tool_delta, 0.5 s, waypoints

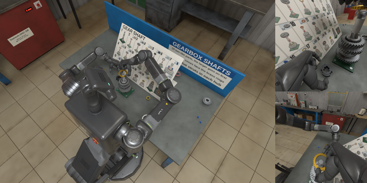R -113 912 681, -33 86 -39, -76 0 65, 35, tips 15 13 112, 15 81 112, 6 45 63, -11 42 56, -22 41 51. L -178 1083 816, 11 86 -49, -98 0 -22, 44, tips 15 -7 120, 15 -87 121, 6 -43 74, -10 -40 66, -21 -39 59. Base. Camera 1924, -1 86 51, 100 1 0

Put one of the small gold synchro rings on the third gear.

R457500575500500500484t500509499i501491498m500500500r500500500l500500500 L500500500500500500499t500500500i500500500m500500500r500500500l500500500 B500500500
